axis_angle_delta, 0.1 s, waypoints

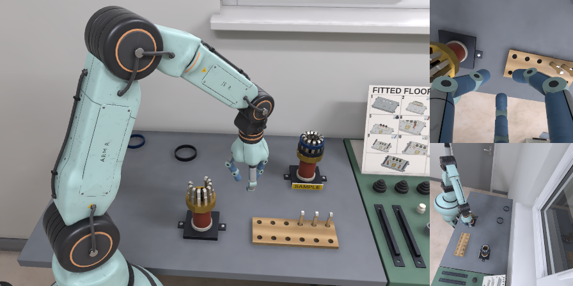R 278 -334 1043, 3 0 -100, -33 -94 -1, 36, tips 0 -26 147, 23 13 147, -23 13 147. Base. Camera -472 -295 1755, 78 5 -62, 6 -100 -1

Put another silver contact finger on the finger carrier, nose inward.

position: -0.1 -2.9 -1.2; rotation: -0.16 0.06 0.99 3.8; gripper: 3.6; thumb: 0.0 0.0 0.0; index: 0.0 0.0 0.0; middle: 0.0 0.0 0.0
base: 0.0 0.0 0.0
